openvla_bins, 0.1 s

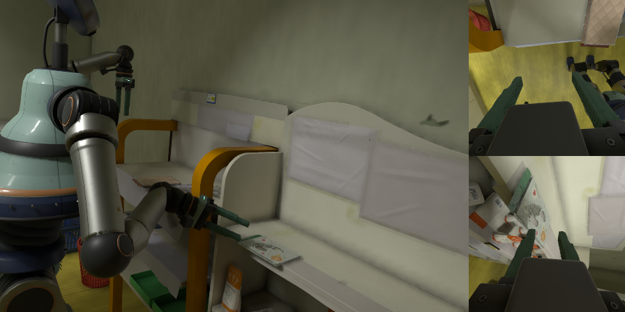R 16 197 945, 88 43 19, 47 -83 -32, 36. L -458 -182 1446, -11 98 18, 62 21 -75, 80. Camera 1321, 11 -98 -18

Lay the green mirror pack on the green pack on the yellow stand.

127 134 126 126 122 116 116 128 128 128 128 128 128 255
